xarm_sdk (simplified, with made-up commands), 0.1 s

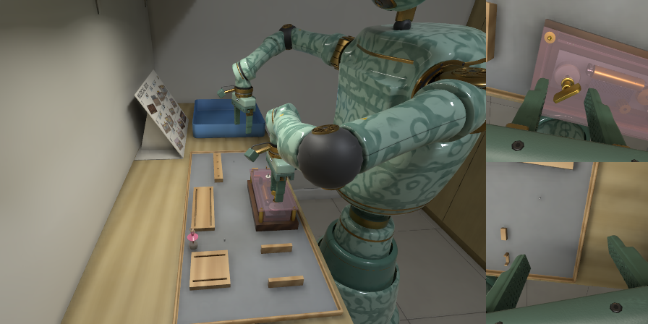R 399 -334 139, 0 0 -100, 34 -94 0, 88. L 347 66 105, 0 0 -100, 4 -100 0, 42. Base. Camera 528 703 570, -11 -86 -49, -99 11 3
right.set_servo_cartesian([398.6, -333.8, 139.2, 180.0, -0.1, 20.2])
right.set_gripper_position(678)
left.set_servo_cartesian([347.4, 66.0, 104.8, -179.8, 0.0, 2.5])
left.set_gripper_position(324)
base.move(0.0, 0.0, 0.0)

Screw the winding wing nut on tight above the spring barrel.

right.set_servo_cartesian([398.5, -333.9, 139.2, 180.0, -0.1, 20.2])
left.set_servo_cartesian([347.9, 65.8, 104.8, -179.7, -0.2, 28.2])
base.move(-0.1, 0.1, 0.0)
